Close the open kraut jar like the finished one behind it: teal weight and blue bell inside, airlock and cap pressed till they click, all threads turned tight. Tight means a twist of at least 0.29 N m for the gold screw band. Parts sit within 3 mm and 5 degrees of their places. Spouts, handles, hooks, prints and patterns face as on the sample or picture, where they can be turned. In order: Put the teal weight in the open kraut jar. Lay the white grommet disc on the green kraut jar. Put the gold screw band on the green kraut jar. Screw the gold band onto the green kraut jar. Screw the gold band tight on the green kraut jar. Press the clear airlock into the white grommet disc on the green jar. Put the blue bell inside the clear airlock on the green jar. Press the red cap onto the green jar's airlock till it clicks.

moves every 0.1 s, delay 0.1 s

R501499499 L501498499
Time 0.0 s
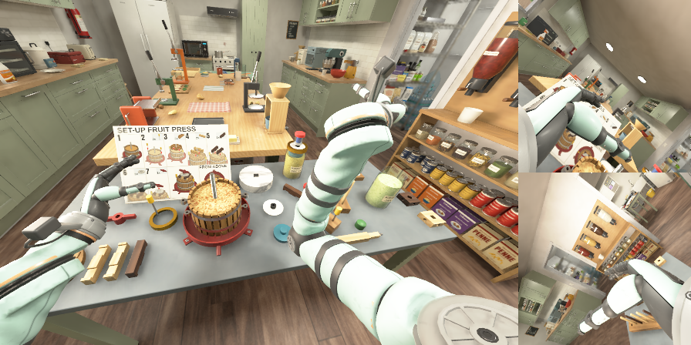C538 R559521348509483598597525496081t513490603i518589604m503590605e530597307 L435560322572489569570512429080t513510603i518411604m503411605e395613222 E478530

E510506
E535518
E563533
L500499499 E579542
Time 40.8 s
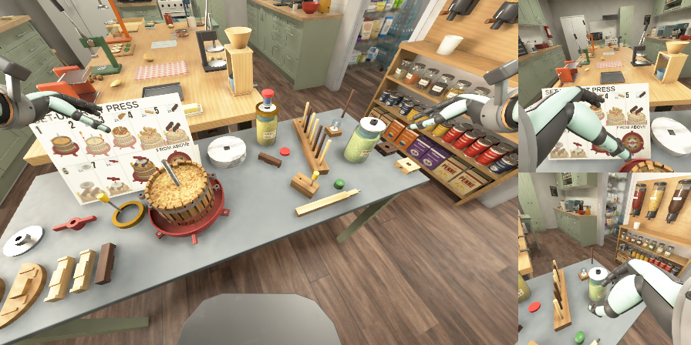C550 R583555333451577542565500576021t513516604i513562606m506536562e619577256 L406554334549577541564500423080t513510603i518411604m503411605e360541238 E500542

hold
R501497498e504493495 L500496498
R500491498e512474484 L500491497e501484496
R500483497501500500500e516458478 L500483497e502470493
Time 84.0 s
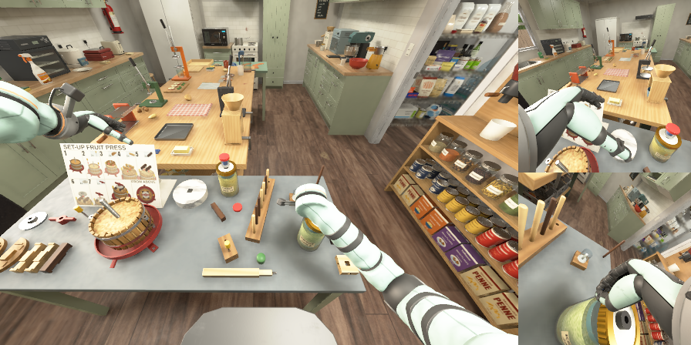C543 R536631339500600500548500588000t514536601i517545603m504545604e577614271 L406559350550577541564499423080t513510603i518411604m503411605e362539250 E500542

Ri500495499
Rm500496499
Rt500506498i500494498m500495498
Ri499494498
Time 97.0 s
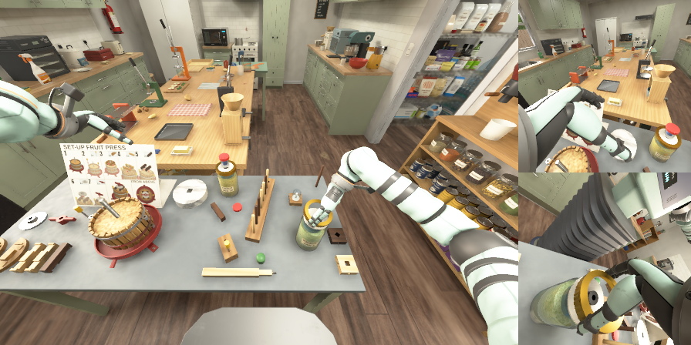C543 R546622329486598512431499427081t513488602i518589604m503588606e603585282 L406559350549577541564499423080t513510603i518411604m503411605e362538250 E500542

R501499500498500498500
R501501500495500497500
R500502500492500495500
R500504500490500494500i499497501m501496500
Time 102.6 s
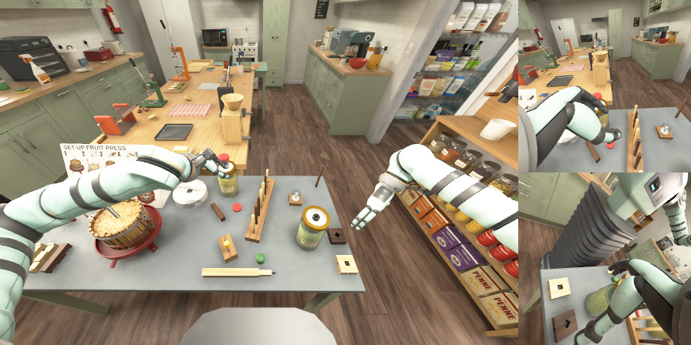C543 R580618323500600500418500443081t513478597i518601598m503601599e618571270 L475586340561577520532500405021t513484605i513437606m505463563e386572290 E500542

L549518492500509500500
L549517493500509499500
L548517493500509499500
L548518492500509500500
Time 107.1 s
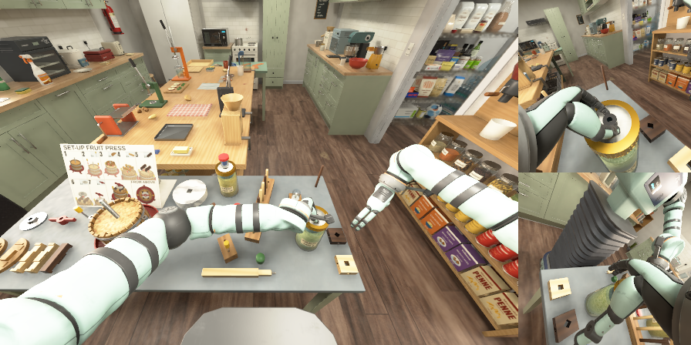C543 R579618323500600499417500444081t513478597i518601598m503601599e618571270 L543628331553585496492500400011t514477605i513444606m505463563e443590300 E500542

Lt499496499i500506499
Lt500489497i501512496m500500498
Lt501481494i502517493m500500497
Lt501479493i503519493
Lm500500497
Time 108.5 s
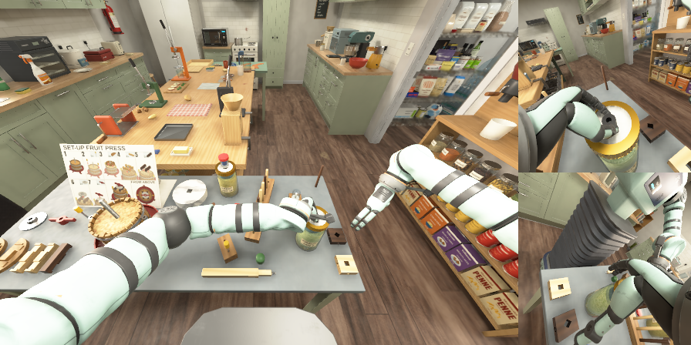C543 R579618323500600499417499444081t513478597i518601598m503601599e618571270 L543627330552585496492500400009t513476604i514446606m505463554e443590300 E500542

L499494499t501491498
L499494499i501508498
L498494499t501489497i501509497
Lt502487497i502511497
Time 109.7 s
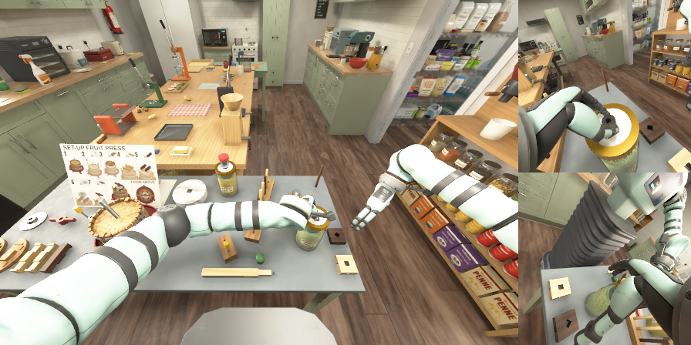C543 R579618323500600499417499444081t513478597i518601598m503601599e618571270 L543625331552585496492500400010t513476605i513446606m505462552e443589300 E500542

L499498499
hold
hold
hold
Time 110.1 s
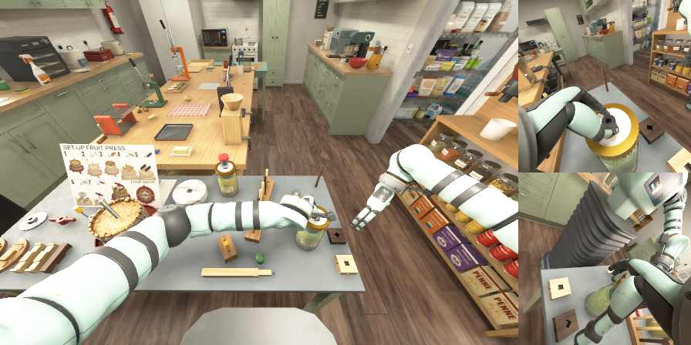C543 R579618323500600499417500444081t513478597i518601598m503601599e618571270 L543625330552585496492500400010t513476605i513446606m505462552e443589300 E500542

Rt500501500i500499500m500499500
Rt500503502i498497502m500486503
Rt503506504i497493504m500455494
Rt501509506i496490506m501442476
Rt500509505m502453463
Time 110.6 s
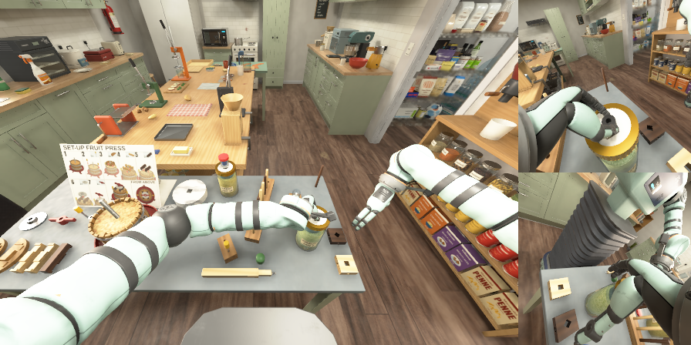C543 R579618323500600499417500444081t514481599i515597600m503572599e618571270 L543625330552585496492500400010t513476605i513446606m505462552e443589300 E500542

Ri498494503m502477473
Rm501494487
Rm500498494
Rm500499495
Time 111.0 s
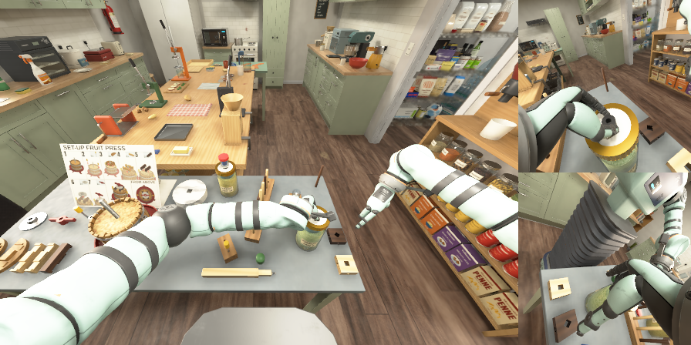C543 R579618323500600499417500444062t513489603i513589604m505537567e618571270 L543625330552585496492500400010t513476605i513446606m505462552e443589300 E500542

L499497499
L499495499
L499492498
L499490498
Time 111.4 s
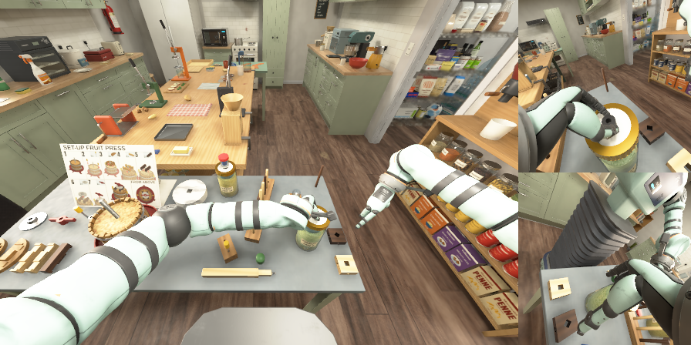C543 R579618323500600499417500444061t513489603i513589604m505537563e618571270 L543624331553585496492500400010t513476605i513446606m505462552e443589300 E500542

L499490499
L499491499
L498493499
hold
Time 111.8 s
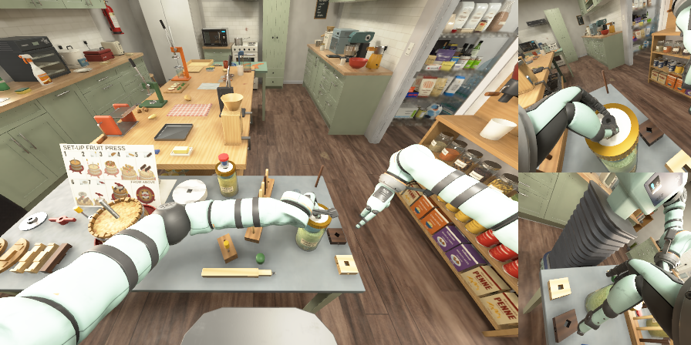C543 R579618323500600499417500444061t513489603i513589604m505536562e618571270 L543620330553585496492500400010t513476605i513446606m505462552e443588301 E500542

hold
L499498499
hold
Rt500506501i500495501 L496498499
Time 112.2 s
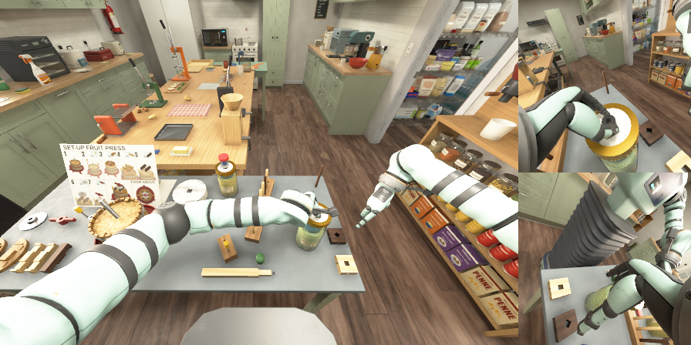C543 R579618323500600499417500444061t513489603i513589604m505537562e618571270 L543620330552585496492500400010t513476605i513446606m505462552e443588301 E500542

Rt500511501i500489501 L490497498
Rt500511501i500489501 L481496496e483499502
Rt500513500i500488500 L472496495e474500502
Rt500512500i500487500 L467496495t501490498i502510497e470501500
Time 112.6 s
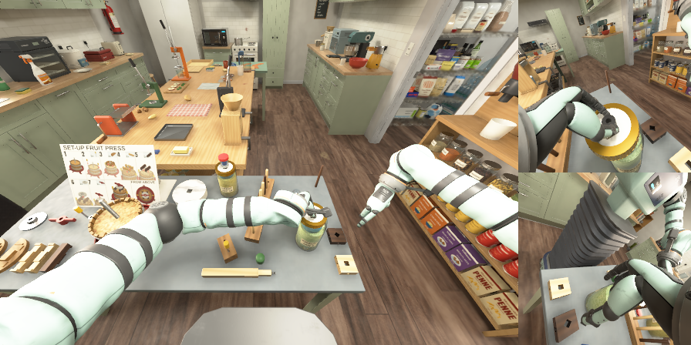C543 R579618323500600499417499444045t513500604i513578605m505536562e618571270 L537619330553585496492500400010t513476605i513446606m505462552e439588301 E500542

Rt500513500i500487500 L465495495t501488497i502512496e468501498
R496498499500499500500t500513500i500488500 L465495495t501486496i502514495e467499497
R491500501500497500500t500511500i500495500 L465495494t501484495i502515495e467498496
R484500503500495500500i500495500 L465495495t502482494i503517494e467497494
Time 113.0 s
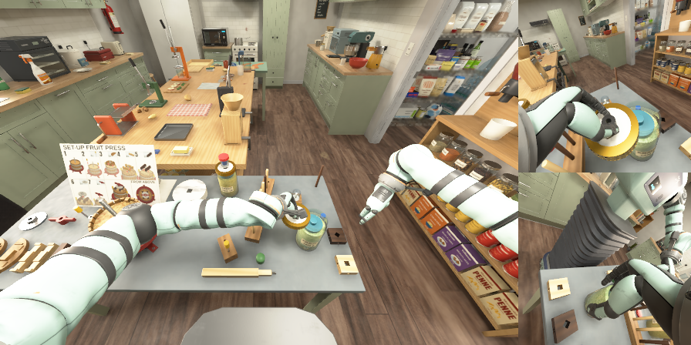C543 R577618323500600499418499442021t513516605i513562605m505536562e617572271 L520617328553585496492500400009t513476605i513447605m505462552e421588300 E500542

R479500504501494500500t500499500i500496500 L466496495t502481493i503518493e468496493
R476501504501494500500t500503499i500491499m500500498 L471496496e473495494
R475501504500493500500t500499500i500499500m500501500 L479497496e481496495
R475501504500493500500t500505499i500497499m500500499 L488497497t501485495i502516494
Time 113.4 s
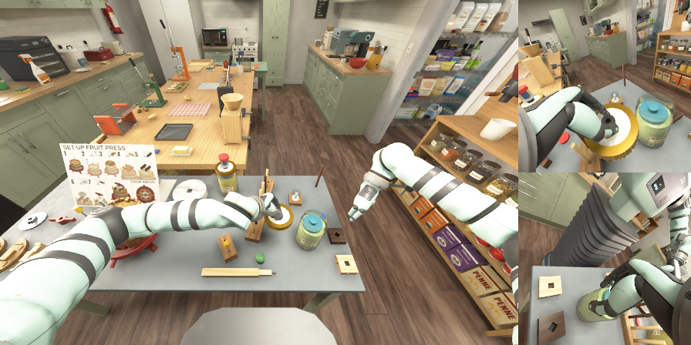C543 R568619325500600500424499434015t513519604i513556605m505537561e613574277 L509616326553585496492500400008t514476604i513447605m505462552e409586297 E500542

R475501505501493500500t500501500i500503500m500500501 L495498498t501490498i502510497
R475501505501493500500 Lt500492498i501508498
R476501504500493500500
R475501504500493500500
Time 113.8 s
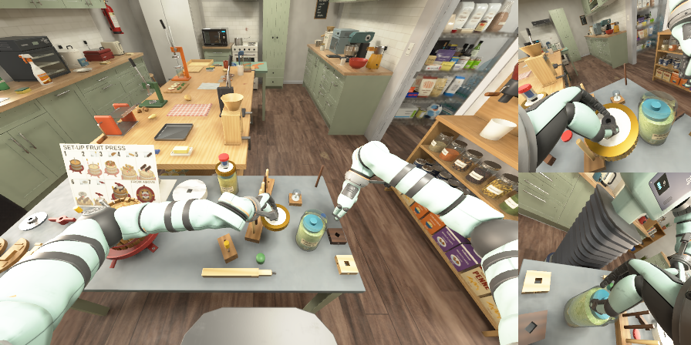C543 R558620328500600500431500428015t513520604i513559605m505537562e607576282 L507616326553585496492500400010t514477604i513446605m505462552e408586297 E500542

R475502504500494500500
R476503504501495500500
R478504503501496500500
R481505501
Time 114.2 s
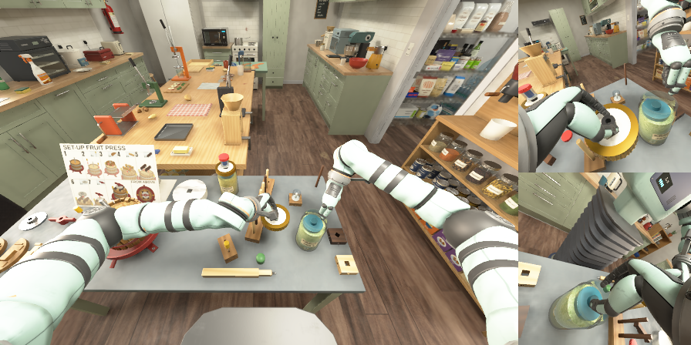C543 R548622330500600500438500422015t513520604i513559605m505537562e600578289 L507616326553585496492500400010t513476604i513446606m505462552e408586297 E500542

R485504500500499500500
R491503499
R496501499
hold
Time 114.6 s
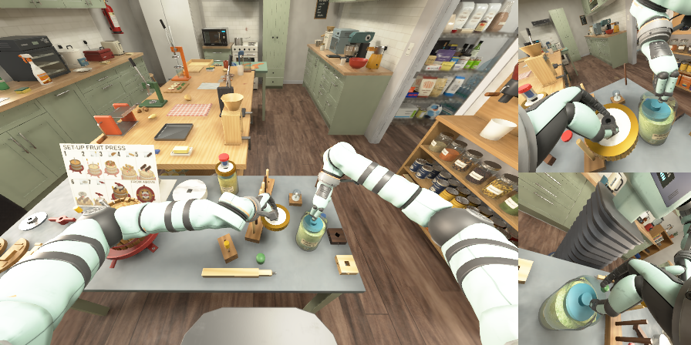C543 R543624330500600500439500421015t513520604i513559605m505537562e596580291 L507616326553585496492500400010t513476604i513446606m505462552e408586297 E500542

hold
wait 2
R500503499
R500508499
R500509498
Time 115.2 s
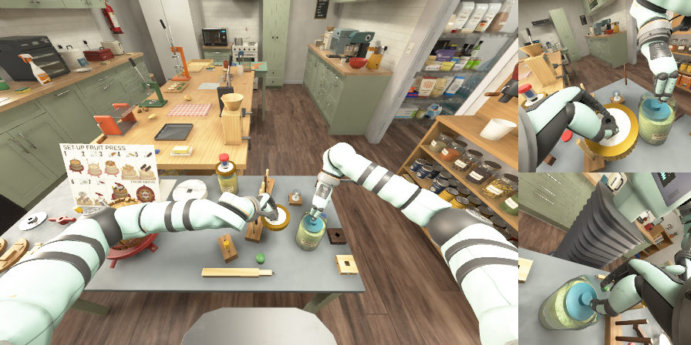C543 R543625330500600500439500421015t513520604i513559605m505537562e595580291 L507616326553585496492500400010t513476604i513446606m505462552e408586297 E500542

R500508498
R500508499
R499508499
R499507499
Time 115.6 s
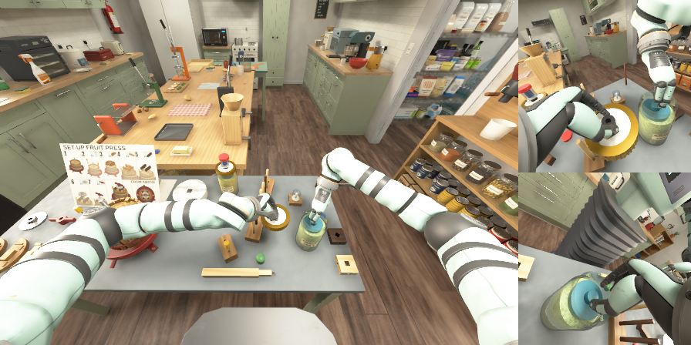C543 R543630330500600500439500421015t513520604i513559605m505537562e594584290 L507616326553585496492500400010t513476604i513446606m505462552e408586297 E500542

R500507499
R500507499
R499506499
R499503498
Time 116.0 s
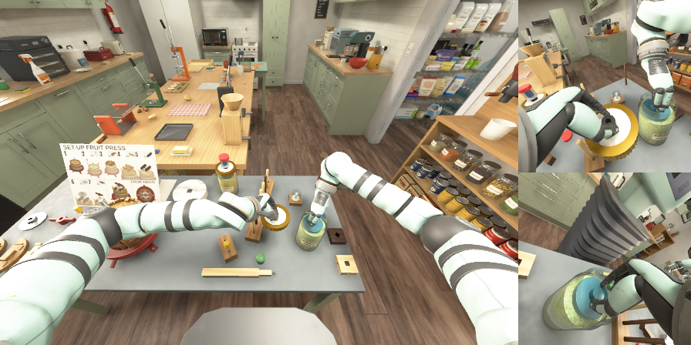C543 R543634330500600500439500421015t513520604i513559605m505537562e593586290 L507616326553585496492500400010t513476604i513446606m505462552e408586297 E500542

hold
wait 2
Rt500504500i500497500
hold
hold
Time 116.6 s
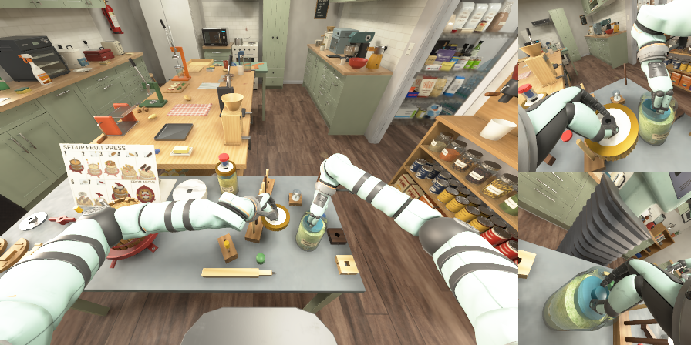C543 R543635330500600500439500421014t513521604i513558605m505537562e593586290 L507616326553585496492500400010t513476604i513446606m505462552e408586297 E500542

Rt500498500i500497500
Rt500499500i500501500
Rt500506499i500495499m500500499
Rt501513497i501489497m500500497
Rt501516496i502485496
Rm500500497
Rt501515496i502486496m500500497
hold
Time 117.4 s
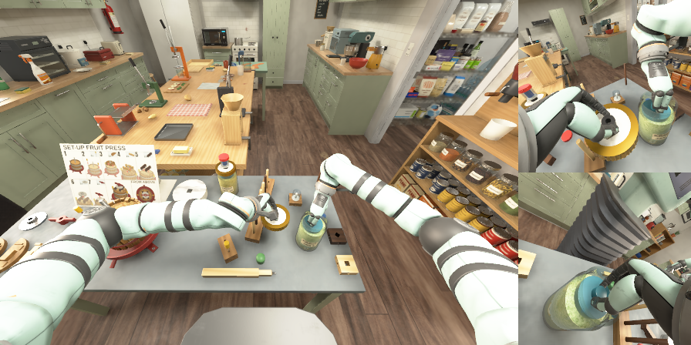C543 R543635330500600500439500421009t513524604i513555605m505537559e593586290 L507616326553585496492500400010t513476604i513446606m505462552e408586297 E500542

Rm500500497
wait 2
R499498499m500500498
R500497499
R501497499
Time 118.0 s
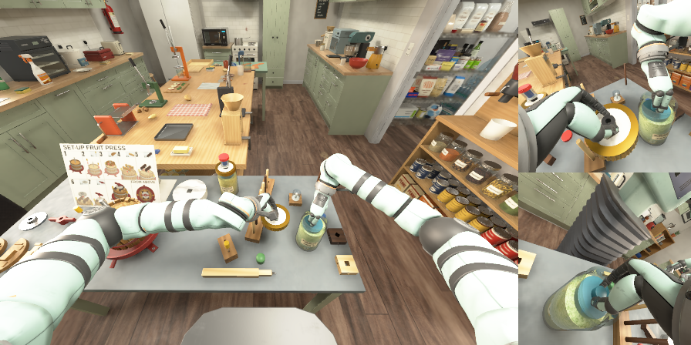C543 R543635330500600500439500421009t513524604i513555605m505537555e593586290 L507616326553585496492500400010t513476604i513446606m505462552e408586297 E500542

R501497500m500501498
R501498500e498503500
R501498499
R500499499
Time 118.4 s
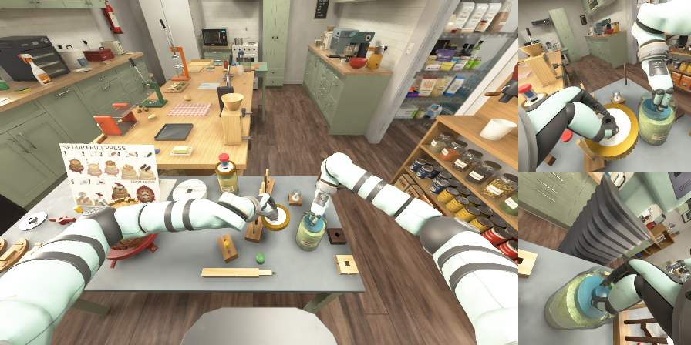C543 R544634330500600500439500421009t513524604i513555605m505537553e593586289 L507616326553585496492500400010t513476604i513446606m505462552e408586297 E500542

R500500499
hold
hold
hold
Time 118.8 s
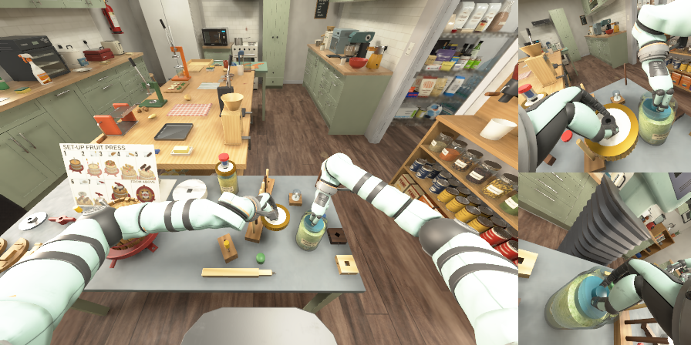C543 R544635330500600500439500421010t513524604i513555605m505538552e593586289 L507616326553585496492500400010t513476604i513446606m505462552e408586297 E500542

hold
hold
R500499499
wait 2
Rt501508498i501493498
Rt500501500i500499500
Rt500499500i500501500
Rt500498500i500501500
Rt500498500i500502500
Ri500501500
hold
Rt500498500m500499503
R499495499m500500505
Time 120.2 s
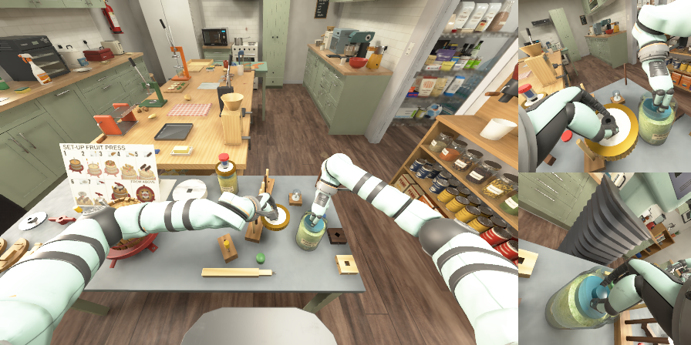C543 R544635330500600500439500421014t513521604i513558605m505537553e593586289 L507616326553585496492500400010t513476604i513446606m505462552e408586297 E500542

R500489499m500500505
R500480499m500500505 L502498499
R499473499m500500502 L508499500
R504471497500501500500m500500502 L515499501
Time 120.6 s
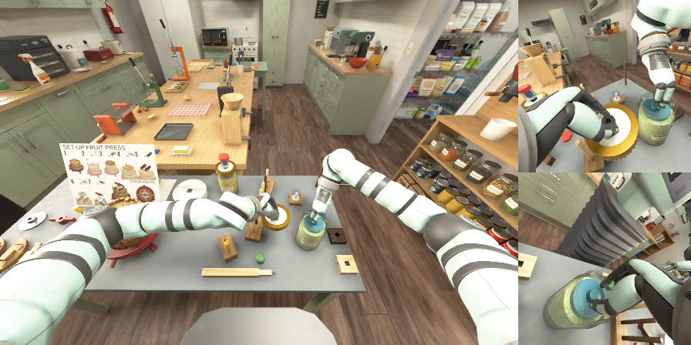C543 R544627330500600500439500421015t513520604i513558605m505537559e595582290 L509616326553585496492500400010t513476604i513446606m505462552e410586297 E500542

R511473496500503500500m500500502 L522499502
R523480494500506500500 L528500502
R536489491500509500500m500500502 L531500502t500491498i502511497
R544495489500511500500 L532499502t500489497i502512496e531499506
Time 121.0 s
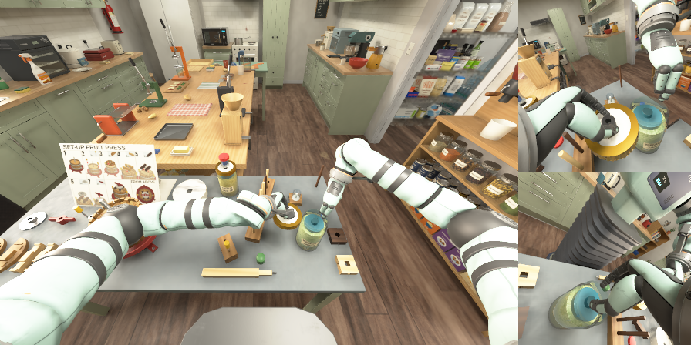C543 R554619328500600501432501426015t513520604i513558605m505537561e605576285 L521617327552585495492500400010t513476604i513446606m505462552e422588300 E500542

R547495488499512501500m500500501 L531500502t500487496i502514495e531498505
R544495488499511500500m500500501 L529500502t501485496i502516495e529499504
R537497490500510499500 L526501502t502483495i503517494e527499502
R528497493500508500500 L522501502t502481493i503518493e524499501
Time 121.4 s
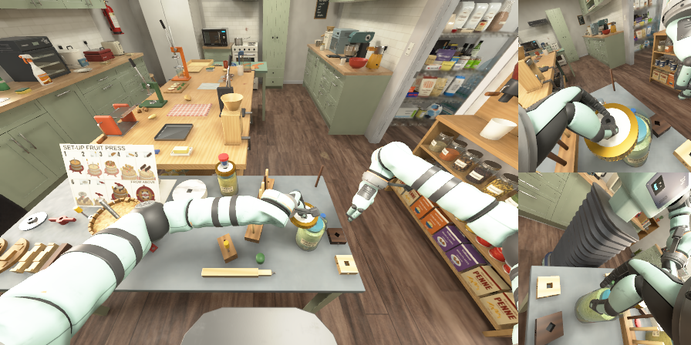C543 R571618324500600500422500438015t513520604i513558605m505537562e613573276 L532618329552585495492500400009t513476604i513447605m505462552e431587302 E500542

R519497495500505500500 L519501502t502481494e521499500
R510498496500503499500 L516502502e518500499
L513501502t502484495i503517494e514499499
R500498499 L508501501t502485495i503514495
